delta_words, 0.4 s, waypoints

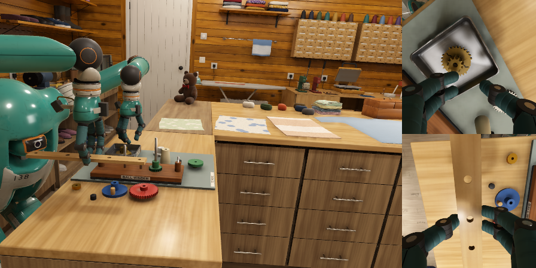R -251 263 652, 0 100 0, 2 0 100, 25, tips 0 -20 145, 12 22 146, -12 22 146. L -241 340 1044, 1 100 0, 60 0 80, 29, tips 0 23 145, 12 -22 146, -12 -23 147. Base. Camera 1298, 2 28 96, 100 -6 0

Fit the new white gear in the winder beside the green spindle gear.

R right 0 close 15t500540476i500462479m500462479 L right 86 down 6 away 21 tipaway 0 open 1t500500500i500499500m500499500 B500500500
